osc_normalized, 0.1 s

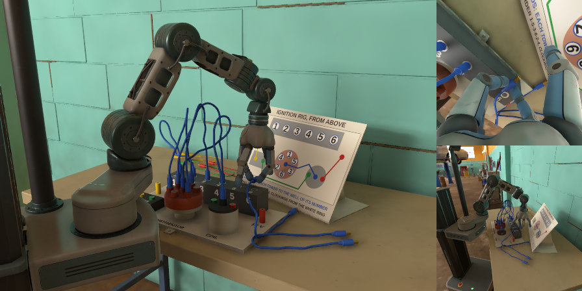R 529 143 93, -9 -5 -99, 50 -87 0, 10, tips 0 -14 157, 97 0 156, 0 15 157, -97 0 156. Base. Camera -78 -905 529, 41 87 -27, 90 -43 -2

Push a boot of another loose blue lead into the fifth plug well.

[0.002, 0.006, -0.019, 0.000, 0.000, 0.000, 1.00, 0.000, 0.038, -0.025, 0.012, 0.000, -0.006, 0.000, -0.056, -0.037, -0.012, 0.000, -0.006, 0.000, 0.000, 0.000]
